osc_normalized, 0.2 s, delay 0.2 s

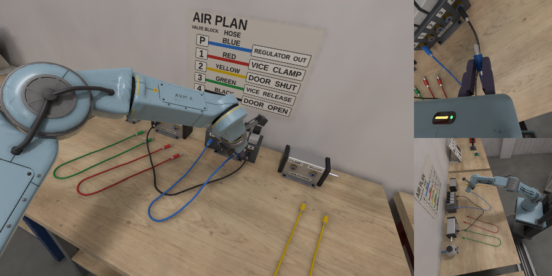R 746 109 154, 50 0 -87, -1 -100 0, 13. Base. Camera 325 -167 571, 56 57 -60, 75 -65 8

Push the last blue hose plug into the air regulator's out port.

[-0.070, 0.292, 0.015, 0.003, 0.006, 0.121, 1.00, 0.000, 0.000, 0.000]
